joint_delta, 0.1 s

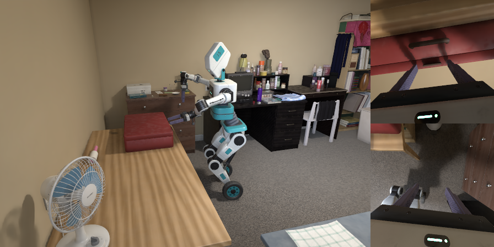R joints 102 61 -82 118 -79 102 -123, 396 -266 192, 7 0 -100, 2 -100 0, 88. L joints 88 40 -124 129 -9 -97 -62, 543 198 123, 97 15 -20, -15 99 0, 100. Torso joints 259. Base. Camera 551 2125 783, -7 -94 -34, -100 8 -2

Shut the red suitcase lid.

L514512522534556504482500
